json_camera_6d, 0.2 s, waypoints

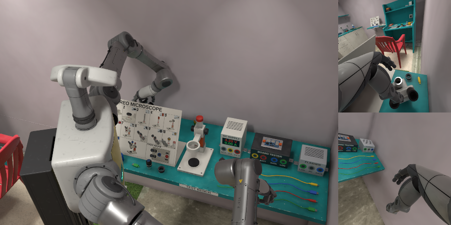R 308 321 1256, 7 78 62, 99 -15 7, 69, tips 12 8 134, 26 94 136, 7 94 135, -11 44 71. L -142 -65 2005, -5 52 85, 96 -20 18, 83, tips 11 -2 134, 25 -100 136, 7 -101 136, -11 -43 71. Base. Camera 1362, -7 -78 -62
{"right": {"position": [0.308, 0.321, 1.256], "rotation": [-0.149, -0.609, 0.779, 0.986, -0.147, 0.074], "gripper": 0.069, "thumb": [0.012, 0.008, 0.134], "index": [0.026, 0.094, 0.136], "middle": [0.007, 0.094, 0.135], "ring": [-0.011, 0.044, 0.071]}, "left": {"position": [-0.142, -0.065, 2.005], "rotation": [-0.261, -0.829, 0.494, 0.964, -0.198, 0.177], "gripper": 0.083, "thumb": [0.011, -0.002, 0.134], "index": [0.025, -0.100, 0.136], "middle": [0.007, -0.101, 0.136], "ring": [-0.011, -0.043, 0.071]}, "base": [0.000, 0.000, 0.000]}

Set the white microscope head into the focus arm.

{"right": {"position": [0.308, 0.321, 1.256], "rotation": [-0.149, -0.609, 0.779, 0.986, -0.148, 0.073], "gripper": 0.069, "thumb": [0.012, 0.009, 0.134], "index": [0.026, 0.093, 0.136], "middle": [0.007, 0.094, 0.135], "ring": [-0.011, 0.044, 0.071]}, "left": {"position": [-0.141, -0.058, 2.013], "rotation": [-0.262, -0.833, 0.488, 0.964, -0.201, 0.176], "gripper": 0.083, "thumb": [0.011, -0.002, 0.134], "index": [0.025, -0.101, 0.136], "middle": [0.007, -0.101, 0.136], "ring": [-0.011, -0.043, 0.071]}, "base": [0.000, 0.000, 0.000]}
